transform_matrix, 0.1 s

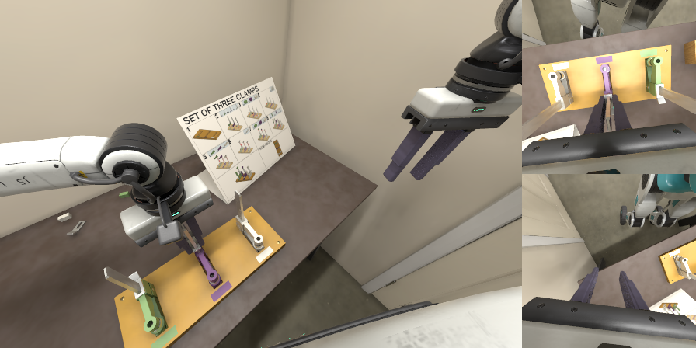R 339 -370 1068, 0 0 -100, 15 99 0, 50. L 350 93 935, -1 0 -100, -45 89 0, 17. Base. Camera 149 -18 1337, 68 -15 -72, -22 -97 0
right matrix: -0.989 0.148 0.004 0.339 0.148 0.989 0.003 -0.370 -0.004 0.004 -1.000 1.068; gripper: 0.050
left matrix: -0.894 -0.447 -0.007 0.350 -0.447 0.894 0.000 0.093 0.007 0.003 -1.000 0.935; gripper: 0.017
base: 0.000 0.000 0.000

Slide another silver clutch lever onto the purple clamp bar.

right matrix: -0.989 0.148 0.004 0.339 0.148 0.989 0.003 -0.370 -0.004 0.003 -1.000 1.068
left matrix: -0.894 -0.447 -0.005 0.350 -0.447 0.894 -0.002 0.093 0.005 0.000 -1.000 0.917; gripper: 0.000
